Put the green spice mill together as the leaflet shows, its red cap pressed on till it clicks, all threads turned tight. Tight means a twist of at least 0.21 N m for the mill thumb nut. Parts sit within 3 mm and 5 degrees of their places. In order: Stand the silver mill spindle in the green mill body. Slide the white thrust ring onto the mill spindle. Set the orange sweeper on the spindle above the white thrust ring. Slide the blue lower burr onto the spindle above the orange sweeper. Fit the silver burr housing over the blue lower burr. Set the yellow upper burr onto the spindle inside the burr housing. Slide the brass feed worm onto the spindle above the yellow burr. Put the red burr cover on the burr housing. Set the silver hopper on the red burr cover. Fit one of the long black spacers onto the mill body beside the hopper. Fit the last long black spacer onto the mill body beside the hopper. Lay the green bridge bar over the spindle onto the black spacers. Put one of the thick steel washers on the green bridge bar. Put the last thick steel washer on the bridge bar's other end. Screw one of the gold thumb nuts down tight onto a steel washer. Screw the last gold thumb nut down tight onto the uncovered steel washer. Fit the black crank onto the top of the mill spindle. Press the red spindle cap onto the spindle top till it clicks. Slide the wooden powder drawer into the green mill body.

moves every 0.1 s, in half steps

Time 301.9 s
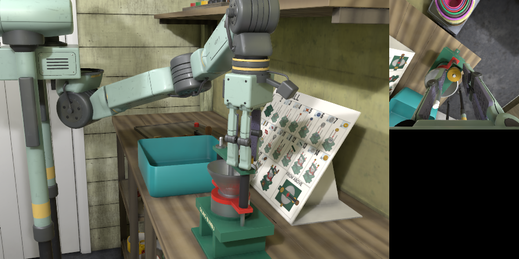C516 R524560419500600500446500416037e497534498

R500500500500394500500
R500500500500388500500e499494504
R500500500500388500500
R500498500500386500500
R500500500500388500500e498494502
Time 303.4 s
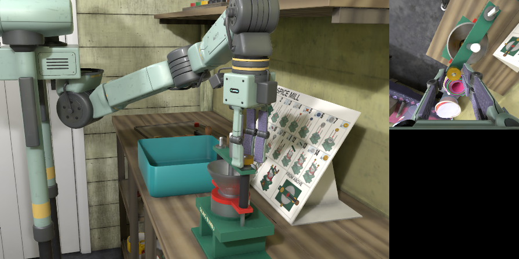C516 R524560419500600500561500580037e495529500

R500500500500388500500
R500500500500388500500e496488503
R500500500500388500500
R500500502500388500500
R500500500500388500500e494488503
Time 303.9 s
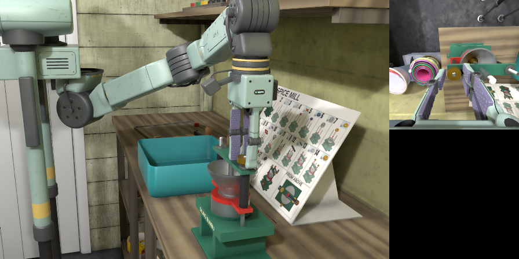C516 R524560420500600500463500593037e495527500

R500500500500388500500
R500498500500390500500
R500500500500388500500e494488503
R500500500500396500500
R500500500500412500480
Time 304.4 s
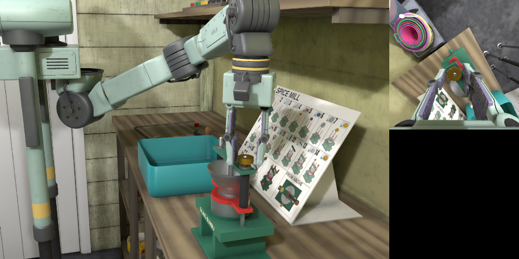C516 R524560419500600500402500521037e493524501

R500500500498444500500
R500500500500474500500
hold
hold
hold
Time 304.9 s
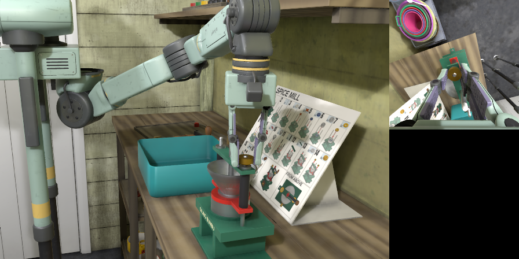C516 R524560419500600500400500503027e493523501

hold
R500500500500536500500e498498502
R500500500500574500500
R500500500500600500500
R500500500500610500500e506512497
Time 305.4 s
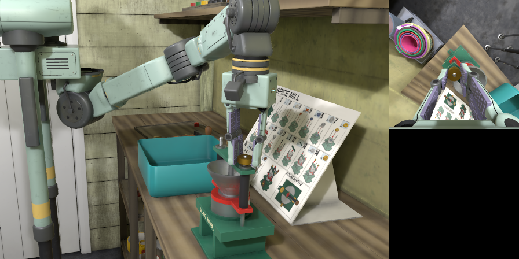C516 R524560419500600500416500555027e494525501

R500500500500612500500
R500500500500614500500e504508499
R500500500500612500500
R500500500500612500500e504508499
R500500500500614500500
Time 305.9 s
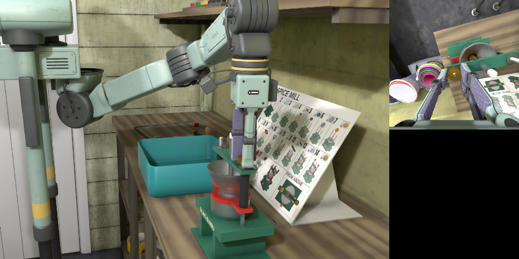C516 R524560419500600500503500600027e495527500

R502500502500612500500e502508500
R502500502500614500500
R502500502500612500500e503506496
R502500500500614500500
R502500500500614500500e502506498
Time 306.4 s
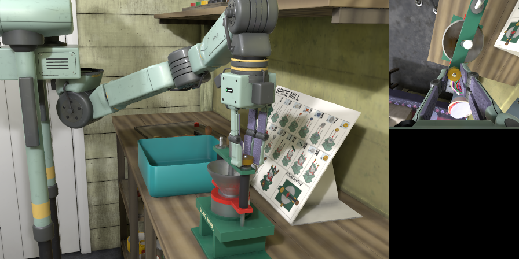C516 R523560419500600500588500548027e496530500

R502500500500614500500
R504500499500614500500
R504500499500612500500e501504496
R504500499500614500500
R504500499500612500500
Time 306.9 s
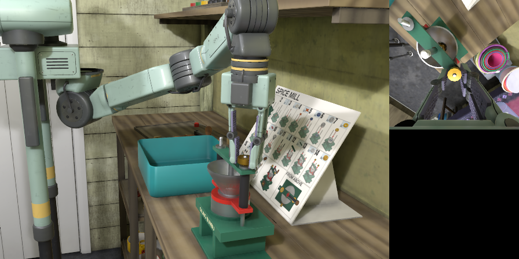C516 R523560420500600500586500449027e496532499

R504500499500614500500e499502496
R504500497500614500500
R504500497500614500500
R502500498500612500500e499502496
R502500498500614500500
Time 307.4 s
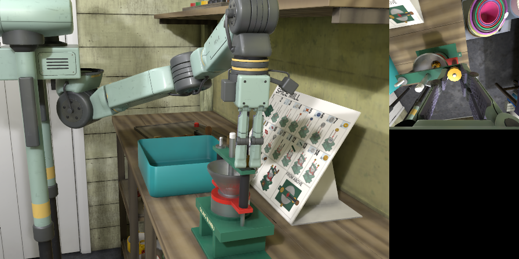C516 R524560420500600500500500400027e497533499

R502500498500612500500
R502500498500610500500e499504496
R502500498500606500500
R502500498500590500510
R502500498500554500500
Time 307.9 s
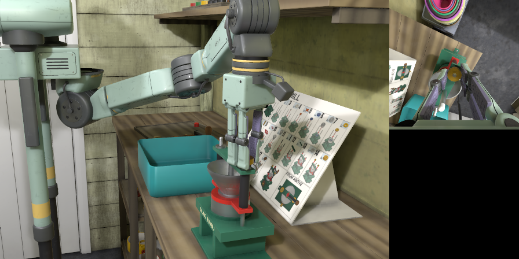C516 R524560419500600500422500438030e497535498

R500500498500508500500
R498500500500462500500e499492504
R498500500500426500500
R500498500500404500500
R500500498500392500500e498494502
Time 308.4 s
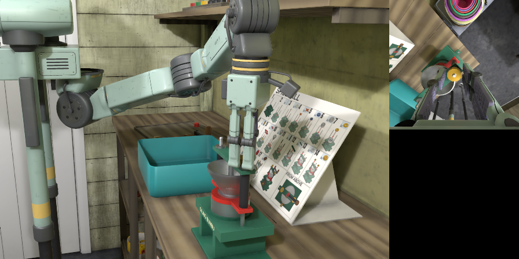C516 R524560419500600500464500407037e497534498

R500500500500390500500
R500500500500388500500
R500500500500388500500e498494502
R500500500500390500500
R500498502500386500500
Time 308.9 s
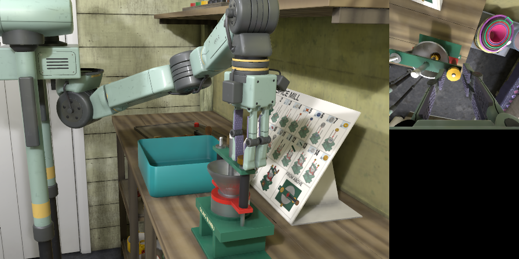C516 R524560419500600500561500421037e497532499

R500500500500388500500e498494502
R500502500500390500500
R500500500500390500500e497490504
R500500500500388500500
R500498500500388500500
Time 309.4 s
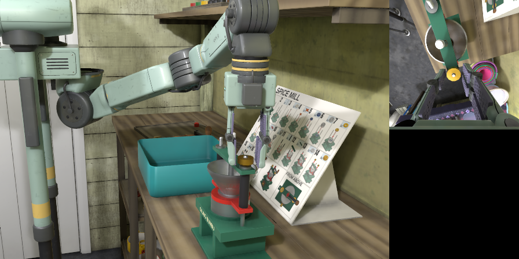C516 R524560419500600500599500510037e496530500

R500500500500388500500e498494502
R500500500500386500500
R500500500500388500500e496490503
R500500500500390500500
R502500500498390500500
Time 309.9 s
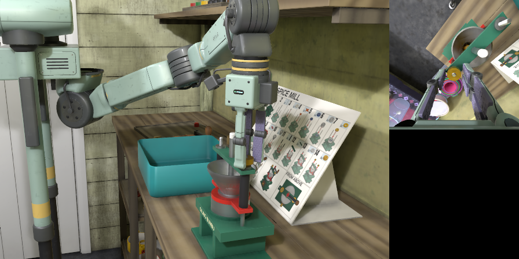C516 R524560419500600500543500590037e495529500

R500500500498388500500e497488506
R500500500500388500500
R500498500500388500500
R500500500500386500500e496490501
R500500500500388500500
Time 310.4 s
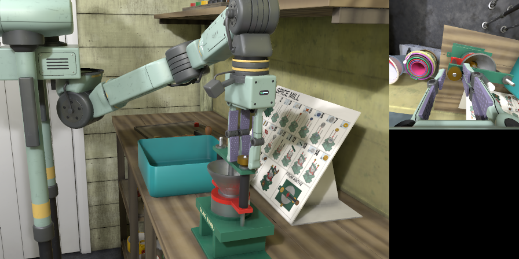C516 R524560419500600500445500584037e495526500

R500500500500388500500
R500500500500388500500e494488503
R500500500500398500500
R500498500500410500480
R500500500498442500500
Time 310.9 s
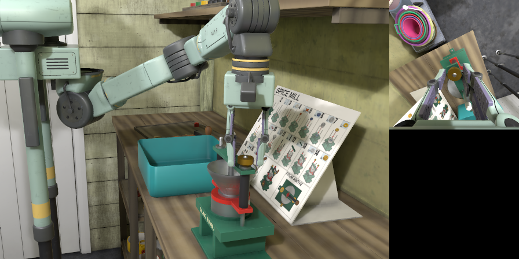C516 R524560419500600500400500509036e493524500

R500502500498474500500
R500500502500492500500
R500500500
hold
hold
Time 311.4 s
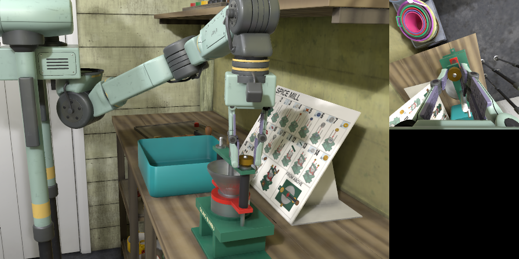C516 R524560419500600500400500503027e494524501

hold
hold
R500500500500538500500e500498500
R500500500500576500500
R500500500500600500500
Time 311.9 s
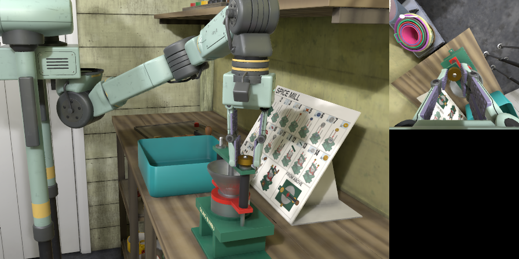C516 R524560419500600500407500537027e494524501

R500500500500608500500e504510497
R500500500500612500500
R500500502500614500500e504506497
R502500502500614500500
R502500502500614500500
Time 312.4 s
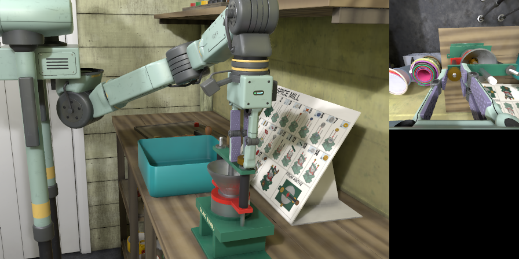C516 R523560419500600500483500599027e495527500

R502500502500612500500e503508496
R502500502500614500500
R502500500500614500500e502506498
R502500500500612500500
R504500499500612500500
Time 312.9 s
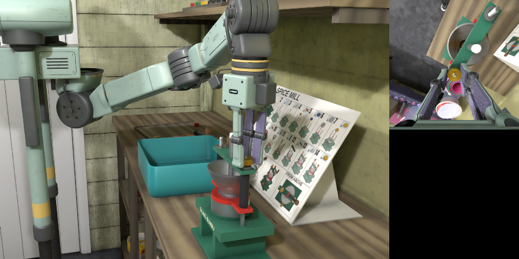C516 R523560419500600500576500565027e496529500

R504500499500614500500e500506498
R504500499498612500500
R504500499498612500500
R504500499498612500500e502504500
R504500499498614500500
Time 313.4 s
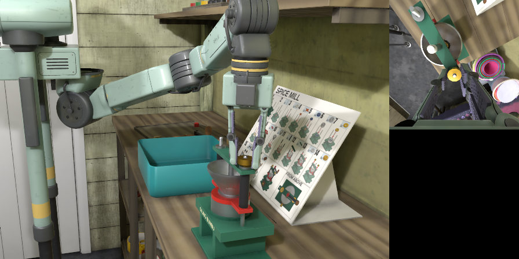C516 R523560420500600500595500467027e496531499

R504500497498614500500
R502500498498612500500e502504498
R502500498498612500500
R502500498500614500500
R502500498500612500500e500502498
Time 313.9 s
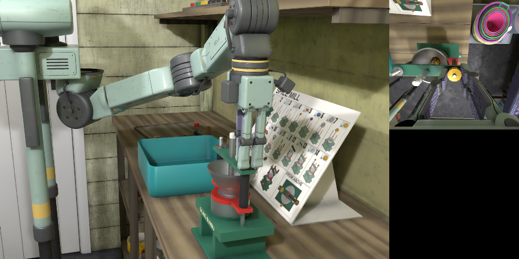C516 R524560420500600500522500402027e497533499

R502500498498614500500
R502500498500616500500
R500500498500614500500e500504498
R500500498500606500500
R500500498500588500510
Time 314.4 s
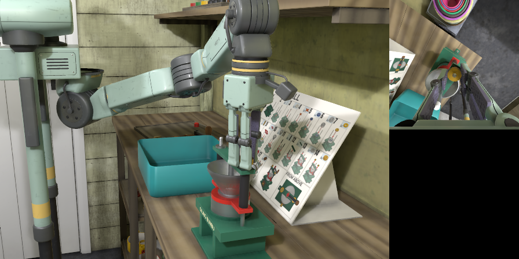C516 R524561420500600500430500429027e497534498

R500500498500550500500
R500500500500510500500
R500500500500464500500e499494504
R500500500500428500500
R500500500500404500500
